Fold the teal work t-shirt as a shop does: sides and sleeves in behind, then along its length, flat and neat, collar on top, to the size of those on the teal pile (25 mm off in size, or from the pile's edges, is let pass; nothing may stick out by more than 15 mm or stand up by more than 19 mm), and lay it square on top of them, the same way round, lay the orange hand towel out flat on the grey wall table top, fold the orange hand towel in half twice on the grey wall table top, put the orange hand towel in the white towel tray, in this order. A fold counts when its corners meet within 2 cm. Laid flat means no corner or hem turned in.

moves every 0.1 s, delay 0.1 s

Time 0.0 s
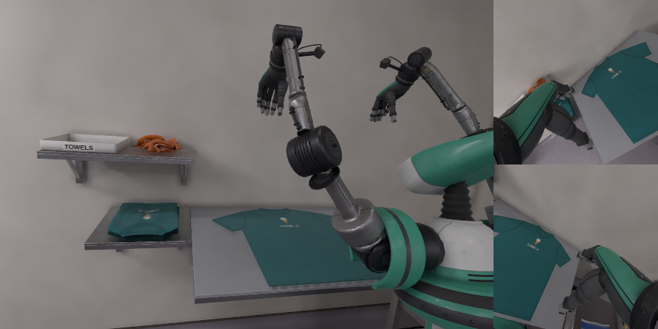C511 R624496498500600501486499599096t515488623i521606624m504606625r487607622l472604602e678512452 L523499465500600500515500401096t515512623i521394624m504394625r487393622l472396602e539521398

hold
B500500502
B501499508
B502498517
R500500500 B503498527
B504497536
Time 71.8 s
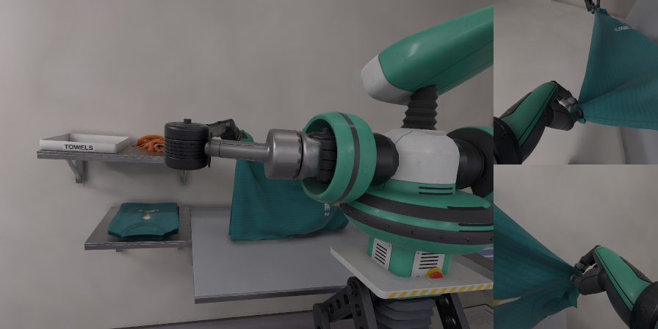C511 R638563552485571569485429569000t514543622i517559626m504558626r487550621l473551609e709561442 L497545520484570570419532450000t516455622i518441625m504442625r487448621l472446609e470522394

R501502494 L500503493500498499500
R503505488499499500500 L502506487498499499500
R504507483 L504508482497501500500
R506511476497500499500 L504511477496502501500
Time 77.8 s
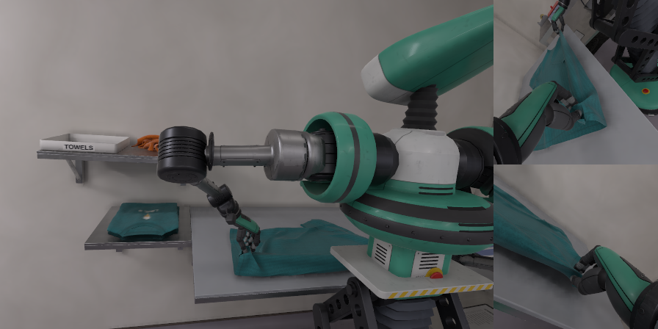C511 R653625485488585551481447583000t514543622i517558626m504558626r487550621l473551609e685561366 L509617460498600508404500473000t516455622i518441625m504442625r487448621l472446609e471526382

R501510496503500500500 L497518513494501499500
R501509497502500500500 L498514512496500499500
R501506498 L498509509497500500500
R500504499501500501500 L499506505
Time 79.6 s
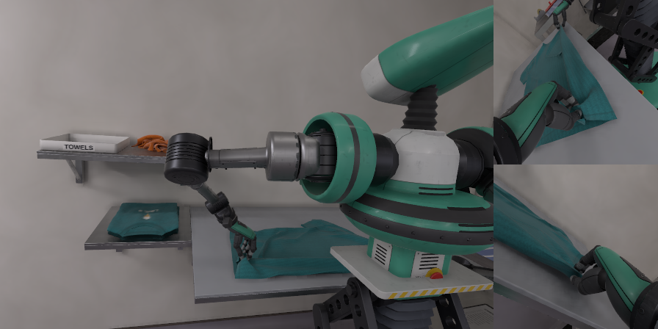C511 R654629483487583555482444581000t514543622i517558626m504558626r487550621l473551609e674565363 L507627465500600500403500474000t516455622i518441625m504442625r487448621l472446609e470531397

R500499500t504519491i502483493m500492496r500502500l499503500 L498504500t502484493i502514495m501506497r500497501l500497500
Rt502505499i503491497m500496498r501505500l500505500 L497501500t500499499i502506498m501502499r500495500l500494500
R501498500t501489502i503504499m500505499r501509500l500514500 L496500500t499515503i502495500m500493500r501492499l500489500
Rt501492502i502500499m500500499l500506500 L496500499t498511503i501500500m500499500r500494500l500494500
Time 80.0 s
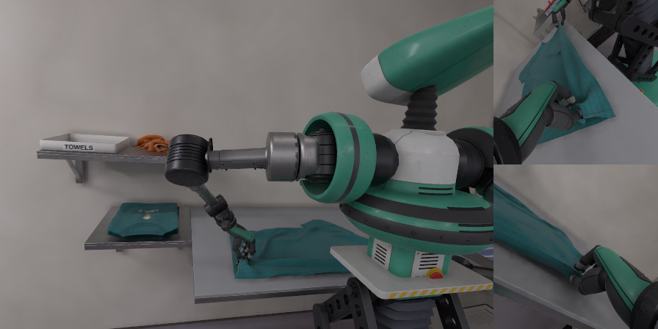C511 R654629483487583555482444581001t514543623i519558626m504558626r487552621l472554609e674565363 L506629465500600500403500474000t517456622i520440626m504441625r487445622l472443609e470532397

R503498500t500487501i501506499m500506499r500509500l500509500 L497499499t499516502i501494500m500493500r500491500l500492500
R505498501t500488501i501508500m500508500r500509500l500508500 L498497499t500514501i501490500m500490500r500490501l500491500
R506498501t500492500i500508500m500507500r500508500 L498494500t500515500i500485500m500487500r500485500l500486500
R507499501 L498491500i500489500m500489500r500489500l501488500
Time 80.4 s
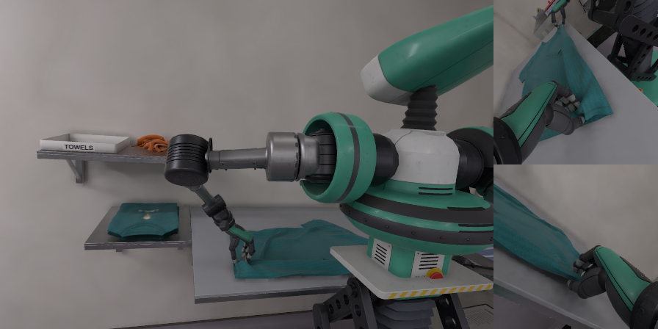C511 R655629483487583555482444581019t515530624i521563625m504563625r488563621l472565609e675564363 L505628465500600500403500474023t515473625i521435626m504434625r487435621l472433609e470531397

R510499502 L498484501r500492500
R514499503m500501500r500501500l500501500 L498478502r500497500
R517497503 L498472503
R519496503t500499500r500501500l500501500 L498471503
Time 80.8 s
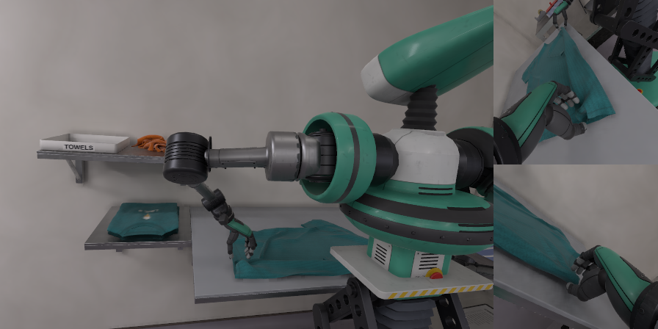C511 R659628484487583555482444581027t515526624i521568625m504567625r488568621l472570609e678564364 L504623465500600500403500474044t515483625i521424626m504424625r488423622l473421609e470530394

R516494503 L498472505500499500500
R512492504t500498500i500502500m500501500r500502500l500502500 L498475507500497500500t500501500i500499500m500499500r500499500l500499500
R505490505499501499500 L498477508500494500500
R501487508498501499500t500497500i500503500m500503500r500503500l500503500 L498478508501492499500i500498500m500499500r500498500l500499500
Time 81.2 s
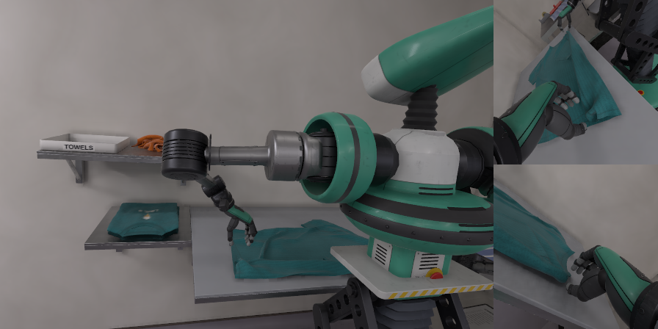C511 R665626486487583555482444581028t515525624i521568625m504568625r488569622l472571609e683562366 L503611467500600500404500472045t515483625i521424626m504423625r488423622l473421609e470527390

R497483513496500499500m500503500l500503500 L497479510502489499500t500501500m500499500r500499500
R495478521495500499500t500498500i500502500m500503500r500502500 L498481511502487499500t500502500i500498500m500498500r500498500l500498500
R492473529493500498500t500496500i500504500m500504500r500504500l500504500e565474549 L498483513503485500500
R490469535491500498500t500497500i500503500m500502500r500502500l500502500e568468567 L498485514503483500500t500502500i500498500m500498500r500498500l500498500
